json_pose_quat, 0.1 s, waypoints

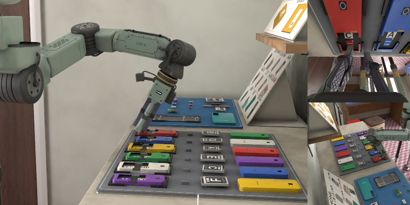R 560 117 43, -47 7 -88, -14 -99 0, 25. Base. Camera 551 -1239 369, 3 98 -19, 100 -3 1
{"arm": {"position": [0.560, 0.117, 0.043], "rotation": [0.019, -0.967, 0.067, 0.243], "gripper": 0.025}, "base": [0.000, 0.000, 0.000]}

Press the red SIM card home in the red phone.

{"arm": {"position": [0.566, 0.127, 0.050], "rotation": [0.018, -0.968, 0.068, 0.240]}, "base": [0.000, 0.001, 0.000]}
